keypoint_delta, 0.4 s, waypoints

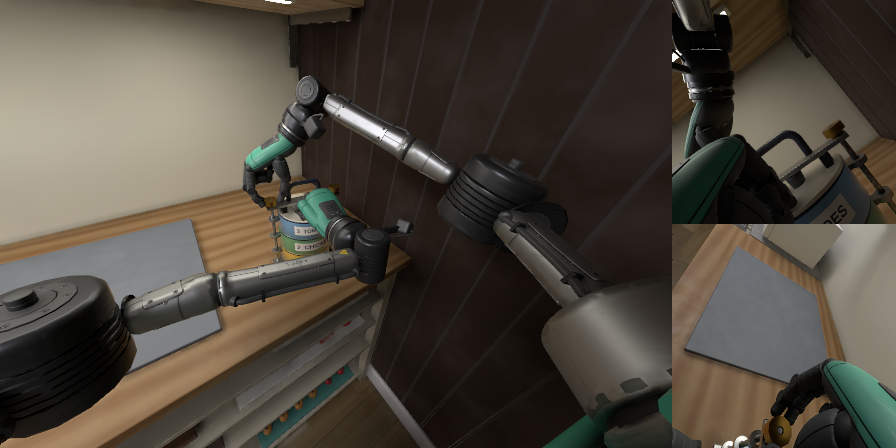R -130 265 444, 0 100 0, -97 0 -23, 23, tips 14 26 124, 24 64 125, 6 63 126, -10 40 66, -22 39 59. L -33 298 436, -36 71 61, 37 71 -61, 0, tips 22 -44 80, 17 -50 125, 6 -44 74, -10 -40 66, -23 -39 59. Base. Camera 462, 3 59 81, 100 -5 0

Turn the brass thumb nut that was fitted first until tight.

R501501502482499484517499516t502513497i500493499m500496498r500500496l501500497 L499504502500500498500500498t501500501i500498500m500500500r499500501l500500500 B500500500
